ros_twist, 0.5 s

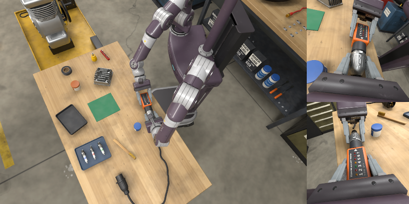R 340 227 27, -13 81 -57, 99 16 1, 56. L 326 318 27, 6 -79 -61, -98 -15 10, 44. Base. Camera 465 681 1060, -15 -39 -91, -98 18 9

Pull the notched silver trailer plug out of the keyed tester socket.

right_twist: {linear: {x: -0.005, y: 0.000, z: 0.000}, angular: {x: 0.00, y: -0.01, z: 0.05}}
right_gripper: {position: 0.046}
left_twist: {linear: {x: 0.005, y: 0.003, z: 0.000}, angular: {x: 0.00, y: -0.01, z: -0.10}}
left_gripper: {position: 0.034}
cmd_vel: {linear: {x: 0.000, y: 0.000}, angular: {z: 0.000}}
